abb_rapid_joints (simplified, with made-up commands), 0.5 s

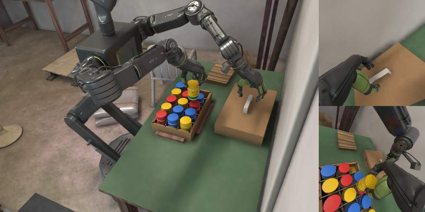R joints 116 36 -99 116 87 -58 43, 430 -25 178, 0 0 -100, 74 68 0, 40, tips 15 17 124, 24 72 125, 6 73 125, -10 43 56, -22 42 51. L joints 109 11 -117 67 85 -54 59, 653 43 113, 0 1 -100, -100 5 0, 55, tips 15 -12 124, 24 -82 125, 6 -82 125, -10 -40 66, -21 -39 60. Torso joints 309. Base. Camera 750 -857 821, -39 65 -65, 89 44 -10
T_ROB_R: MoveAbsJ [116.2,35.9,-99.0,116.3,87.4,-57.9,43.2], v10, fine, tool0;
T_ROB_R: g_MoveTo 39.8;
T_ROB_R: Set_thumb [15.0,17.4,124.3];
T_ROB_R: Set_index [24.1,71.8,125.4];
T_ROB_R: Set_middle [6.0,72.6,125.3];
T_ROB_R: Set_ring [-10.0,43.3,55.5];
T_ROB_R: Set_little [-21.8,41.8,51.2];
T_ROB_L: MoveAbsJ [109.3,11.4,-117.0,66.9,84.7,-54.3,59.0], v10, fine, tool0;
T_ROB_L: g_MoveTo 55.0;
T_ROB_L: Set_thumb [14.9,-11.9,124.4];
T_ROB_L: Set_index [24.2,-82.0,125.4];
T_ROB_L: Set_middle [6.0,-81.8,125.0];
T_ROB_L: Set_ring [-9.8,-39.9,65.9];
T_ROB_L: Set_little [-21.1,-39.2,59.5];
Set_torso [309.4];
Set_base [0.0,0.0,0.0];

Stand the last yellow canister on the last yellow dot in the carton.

T_ROB_R: MoveAbsJ [114.6,20.0,-98.7,106.0,85.6,-56.5,47.5], v200, fine, tool0;
T_ROB_R: g_MoveTo 24.9;
T_ROB_R: Set_thumb [16.3,35.2,121.1];
T_ROB_R: Set_index [23.0,64.2,124.3];
T_ROB_R: Set_middle [5.8,63.9,123.3];
T_ROB_R: Set_ring [-10.2,43.7,55.2];
T_ROB_R: Set_little [-21.3,41.3,51.6];
T_ROB_L: MoveAbsJ [109.3,11.4,-117.1,67.0,84.6,-54.2,59.2], v10, fine, tool0;
T_ROB_L: g_MoveTo 55.1;
T_ROB_L: Set_thumb [14.9,-11.5,124.4];
T_ROB_L: Set_index [24.1,-82.2,125.4];
T_ROB_L: Set_middle [6.0,-82.4,125.0];
T_ROB_L: Set_ring [-9.8,-39.9,65.8];
T_ROB_L: Set_little [-21.2,-39.2,59.3];
